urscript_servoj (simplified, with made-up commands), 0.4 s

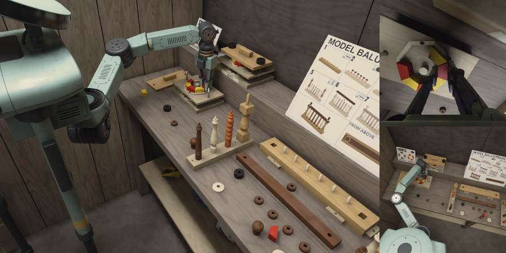R joints -57 106 86 77 75 97 -44, 788 168 86, 0 -1 -100, 38 -92 1, 20. Torso joints 618. Base. Camera 113 -821 763, 41 68 -61, 86 -51 0
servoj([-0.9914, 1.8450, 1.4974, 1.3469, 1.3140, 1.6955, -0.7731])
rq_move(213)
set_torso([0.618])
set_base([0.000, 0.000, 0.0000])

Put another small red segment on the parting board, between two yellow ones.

servoj([-0.9941, 1.8402, 1.5010, 1.3544, 1.3177, 1.6893, -0.7760])
rq_move(255)
set_base([0.000, 0.000, 0.0001])
